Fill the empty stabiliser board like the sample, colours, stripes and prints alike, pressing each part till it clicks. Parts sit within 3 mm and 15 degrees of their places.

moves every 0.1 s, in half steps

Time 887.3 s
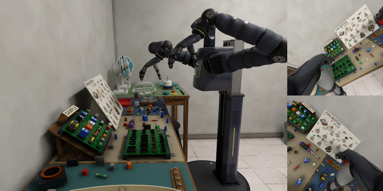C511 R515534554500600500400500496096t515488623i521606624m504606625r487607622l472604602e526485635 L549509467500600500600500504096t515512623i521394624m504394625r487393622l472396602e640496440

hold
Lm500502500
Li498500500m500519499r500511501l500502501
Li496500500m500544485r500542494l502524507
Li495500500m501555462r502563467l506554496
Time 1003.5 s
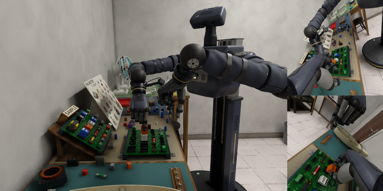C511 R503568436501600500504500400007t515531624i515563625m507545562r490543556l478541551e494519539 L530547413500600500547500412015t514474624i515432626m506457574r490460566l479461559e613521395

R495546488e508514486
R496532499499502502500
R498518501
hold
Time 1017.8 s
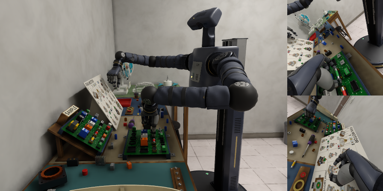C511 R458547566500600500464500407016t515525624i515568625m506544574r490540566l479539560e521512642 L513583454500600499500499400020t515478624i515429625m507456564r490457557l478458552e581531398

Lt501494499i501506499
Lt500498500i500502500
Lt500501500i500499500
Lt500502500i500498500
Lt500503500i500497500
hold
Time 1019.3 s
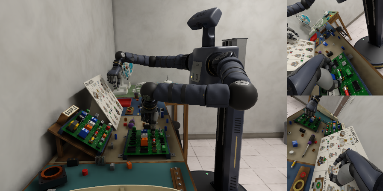C511 R458547566500600500464500407016t515525624i515568625m506544574r490540566l479539560e521512642 L513579454500600499500499400019t515477624i515429626m507457574r490460566l478461559e581530398

Lt500496500i500507500
L501502498i500504500
Lt500497499i501506498r500500499l501500499
L500502500t500498500i500502499r501500500l501500500
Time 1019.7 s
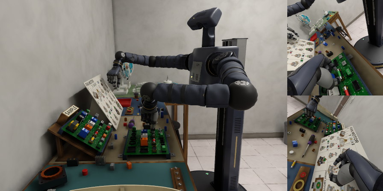C511 R458547566500600500464500407016t515525624i515568625m506544574r490540566l479539560e521512642 L513580454500600499500499400011t515472624i515435625m507457574r490460566l479461559e580530398

L500504500i500504500r500500499
Lt501496499i501507499m500500497r500500498l500499498
L500506500r500500497l500500497
L500512500t500501500i500497500m499500501r500500501l500500501
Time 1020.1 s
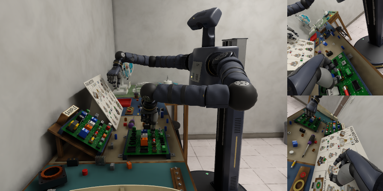C511 R458547566500600500464500407016t515525624i515568625m506544574r490540566l479539560e521512642 L513581454500600499500499400003t516468623i516442624m507457571r490460564l479461558e580530398

L501528498l500500502
L501540496t499503502i499492502l500500502
L501536496501500498500t499504502i498492503m500500501
Lt499502501i499496501
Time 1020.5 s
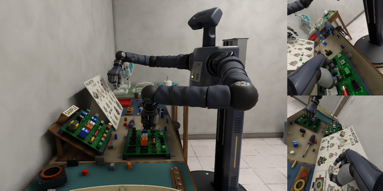C511 R458547566499600500464499407016t515525624i515568625m506544574r490540566l479539560e521511642 L513582454498600499500499400002t516467623i516442624m506457574r490460566l479461559e581531398

Lt500497500i500501500m500500497r500500497l500500498
Lt500498500i500499500l501500497
L501532498t500499501l501500498
L500512500t500501501i500498501m500501500r499500500
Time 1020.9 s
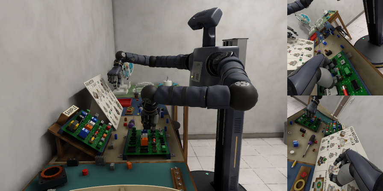C511 R458547566500600500464499407016t515525624i515568625m506544574r490540566l479539560e521512642 L513582454499600499500499400002t516466623i516442623m506456571r490460563l479461557e581531398

L501490504t500504501i499495502m500500502r500500502l500500502
L502478521502504499500t500506501i499493502
L507470541502508501500t500507501i499493501m500499502r500500502
L514474566500510500500t500508500i500491500m500500501l500500501
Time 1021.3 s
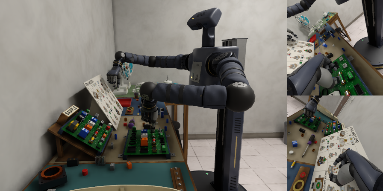C511 R457547565500600500464500407016t515525624i515568625m506544574r490540566l479539560e521512642 L513579457500600500498500400009t515470624i516436625m506456573r490460565l479461559e578531399

L518482588500512500500i500493500r500500501e460506516
L518490599500514500500t500504500e450510521
L518492603500516500500
L520496604500516500500
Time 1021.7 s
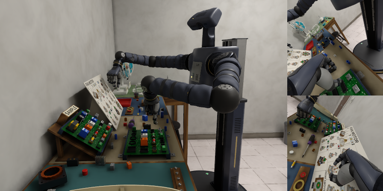C511 R457547566500600500464500407016t515525624i515568625m506544574r490540566l479539560e521512642 L517576480500600499486499401020t515478624i516429626m506456574r490460566l479461559e568534404

L520498604502514501500
L520498604502514501500
L520500604500516500500
L520502604500516500500e432516564
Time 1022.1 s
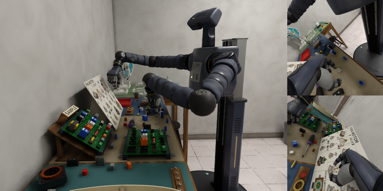C511 R458547566500600500464500407016t515525624i515568625m506544574r490540566l479539560e521512642 L522575503500600499474499403020t515478624i516429626m506456574r490460566l479461559e553540415

L520502604502514501500e435512569
L520502604502514501500
L519504601500514500500
L517508592500514500500
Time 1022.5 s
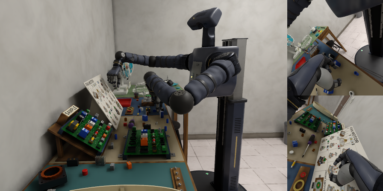C511 R458547566500600500464500407016t515525624i515568625m506544574r490540566l479539560e521512642 L525576523500600499465499406020t515478624i516429626m506456574r490460566l479461559e538543432

L517512580502512501500
L513516558502508501500
L507518535502506501500
L504510516
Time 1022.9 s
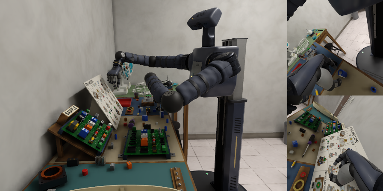C511 R457547566500600500464500407016t515525624i515568625m506544574r490540566l479539560e521512642 L528579539500600499457499410020t515478624i516429626m506456574r490460566l479461559e533546444

L501502504
hold
hold
L508520494
L513538489t500495500i499504500
